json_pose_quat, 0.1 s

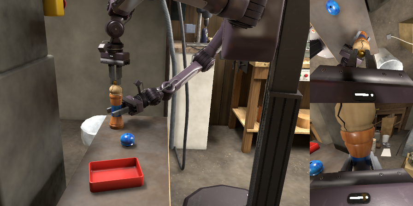R 552 168 793, 62 76 -17, 78 -63 0, 40. L 541 154 923, 0 0 -100, 98 -21 0, 21. Base. Camera 101 1129 1195, 25 -91 -32, -96 -28 3
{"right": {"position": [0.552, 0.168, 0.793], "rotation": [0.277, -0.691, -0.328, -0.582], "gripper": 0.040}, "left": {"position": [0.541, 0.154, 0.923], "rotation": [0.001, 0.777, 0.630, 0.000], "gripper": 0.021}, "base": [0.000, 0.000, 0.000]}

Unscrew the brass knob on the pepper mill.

{"right": {"position": [0.553, 0.168, 0.793], "rotation": [0.275, -0.691, -0.328, -0.582], "gripper": 0.030}, "left": {"position": [0.540, 0.153, 0.923], "rotation": [0.001, 0.605, 0.796, -0.001], "gripper": 0.000}}
